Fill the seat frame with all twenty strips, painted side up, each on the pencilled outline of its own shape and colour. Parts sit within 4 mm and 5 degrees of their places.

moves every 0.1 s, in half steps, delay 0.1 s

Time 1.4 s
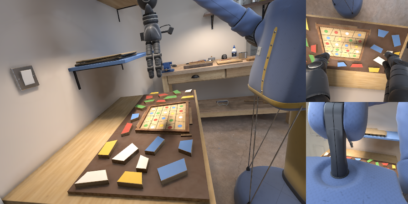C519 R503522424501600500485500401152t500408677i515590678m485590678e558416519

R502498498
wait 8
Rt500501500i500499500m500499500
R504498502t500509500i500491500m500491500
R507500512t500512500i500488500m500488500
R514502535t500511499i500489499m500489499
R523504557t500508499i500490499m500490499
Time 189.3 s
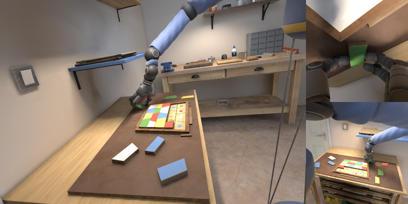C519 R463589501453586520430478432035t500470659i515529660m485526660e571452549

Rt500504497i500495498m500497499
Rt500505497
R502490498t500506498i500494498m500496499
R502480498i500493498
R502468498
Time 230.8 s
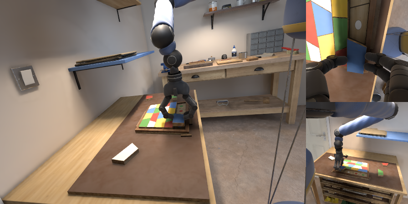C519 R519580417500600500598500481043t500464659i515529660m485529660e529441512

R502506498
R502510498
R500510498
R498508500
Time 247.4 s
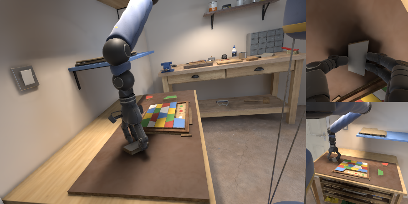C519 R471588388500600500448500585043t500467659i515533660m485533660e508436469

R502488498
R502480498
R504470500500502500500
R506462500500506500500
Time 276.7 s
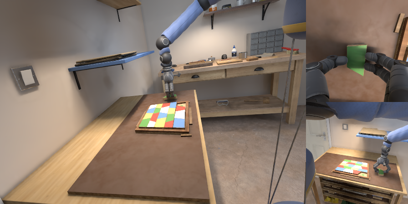C519 R519583523500600500487500401043t500464659i515529660m485530660e601438565

R510464471500474500500
R513472447500452500500t500506498i500495498m500496499
R519484423500428500500
R524492405500412498500e465506488
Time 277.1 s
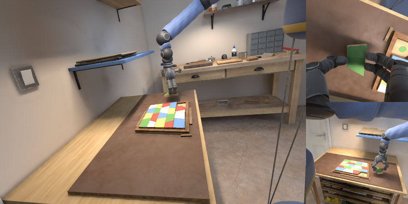C519 R523578510500600500530500404043t500465659i515530660m485530660e600437565

R526496397500402498500e457504485
R526496395500402500500e455504483
R526498403500410500500
R523500415500422500500
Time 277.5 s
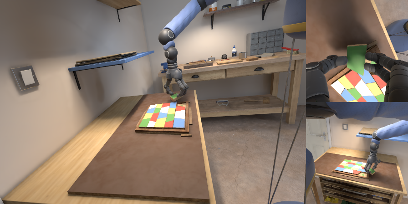C519 R527578491500600501580500440043t500465659i515530660m485530660e591438561

R520502431500436500500
R515500449498452500500
R512502463498466498500
R509502477500478500500
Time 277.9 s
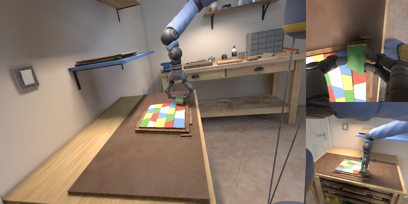C519 R530579480500600500597500474043t500465659i515530660m485530660e584441558

R505502486500490500500
R502498494500496500500i500494498m500496498
hold
R502496498
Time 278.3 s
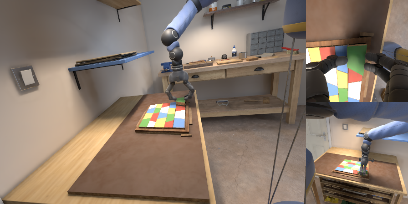C519 R531579478500600500598500480043t500464659i515529660m485530660e583441557

hold
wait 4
R504500498
R506504498
R506508498
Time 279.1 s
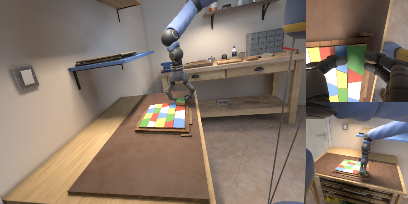C519 R531580478500600500598500480043t500464659i515529660m485530660e583441557

R502510498
R498508498
R498506496
R500508496
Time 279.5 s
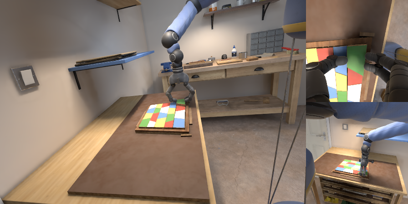C519 R530583478500600500598500480043t500464659i515529660m485530660e582443557

R502510498
R502508498
R502506498
hold
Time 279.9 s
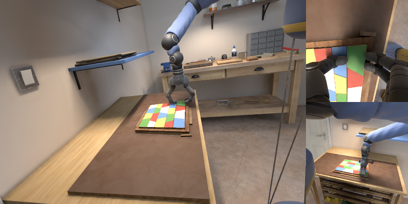C519 R530585478500600500598500480043t500465659i515530661m485530660e581443556

hold
Rt500504499i500495498m500497499
Rt500501500i500498500m500499500
Rt500499501i500501500m500501500
Rt500498503i500502500m500502500
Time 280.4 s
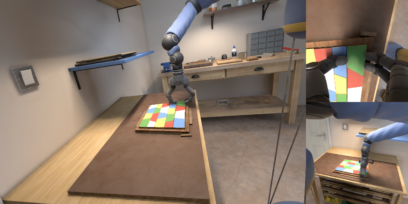C519 R530585478500600500598500480043t500465659i515530661m485530660e581444556

Rt500498504i500503500m500503500
hold
Rt500497503
Rt500496503
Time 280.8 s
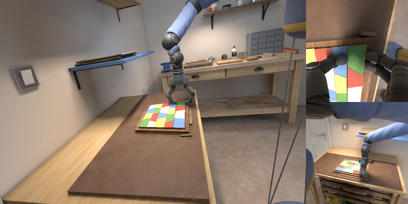C519 R530585478499600500598501480046t500465661i515533661m485533660e582443556

Rt500495503
Rt500494503
Rt500494502
R502496500t500495501
R502486500t500495500e500488502
R502470500t500497499
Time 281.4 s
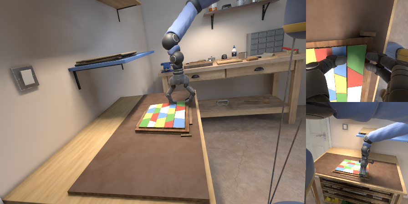C519 R531584478500600500598500480050t500460661i515533661m485533660e582442556

R502452500t500503498i500503501m500503501
R507442512
R508438529t500503500m500502501
R515436553
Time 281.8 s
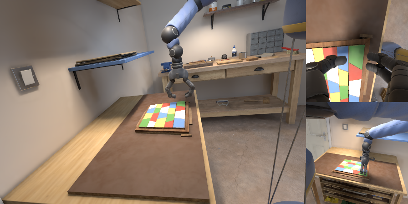C519 R531573482500600500598500480050t500463660i515535662m485535661e588438560

R518438575
R521442591
R522450594
R519462581
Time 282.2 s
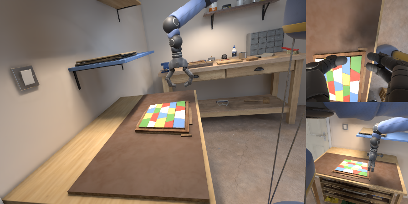C519 R535561500500600500598500480050t500463660i515535662m485535661e609433567

R514476563
R508486537
R505494516
R504498504
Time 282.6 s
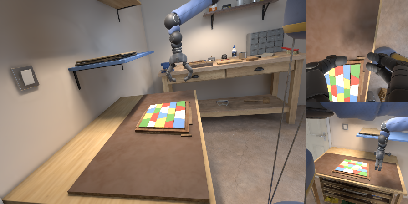C519 R537558510500600500598500480050t500463660i515535662m485535661e617432569

hold
hold
hold
hold
